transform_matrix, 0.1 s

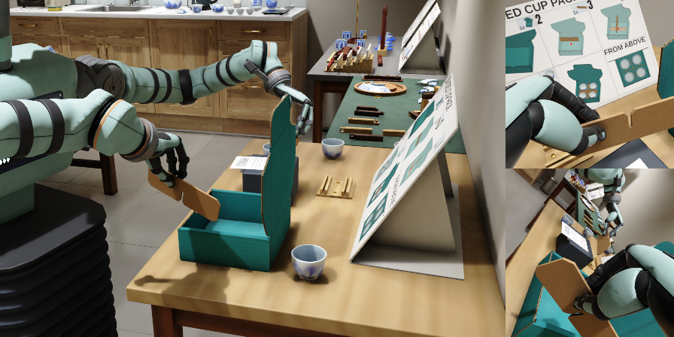R 437 39 164, 0 29 -96, 7 95 29, 0, tips 12 34 104, 17 43 105, 4 44 105. L 490 400 151, 14 -53 -84, -98 -20 -4, 0, tips 13 -34 103, 18 -43 106, 4 -44 105. Base. Camera 973 -633 521, -46 81 -37, 87 49 -1
right matrix: -0.998 0.066 0.000 0.437 0.063 0.955 0.291 0.039 0.019 0.290 -0.957 0.164; gripper: 0.000; thumb: 0.012 0.034 0.104; index: 0.017 0.043 0.105; middle: 0.004 0.044 0.105
left matrix: 0.148 -0.979 0.143 0.490 -0.826 -0.202 -0.527 0.400 0.545 -0.041 -0.838 0.151; gripper: 0.000; thumb: 0.013 -0.034 0.103; index: 0.018 -0.043 0.106; middle: 0.004 -0.044 0.105
base: 0.000 0.000 0.000

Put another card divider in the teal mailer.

right matrix: -0.995 -0.039 0.094 0.440 -0.018 0.978 0.210 0.030 -0.100 0.207 -0.973 0.159; thumb: 0.018 0.063 0.088; index: 0.016 0.023 0.094; middle: 0.004 0.033 0.099
left matrix: 0.149 -0.980 0.135 0.477 -0.822 -0.198 -0.534 0.347 0.550 -0.032 -0.835 0.147; thumb: 0.017 -0.061 0.089; index: 0.015 -0.021 0.094; middle: 0.004 -0.036 0.100
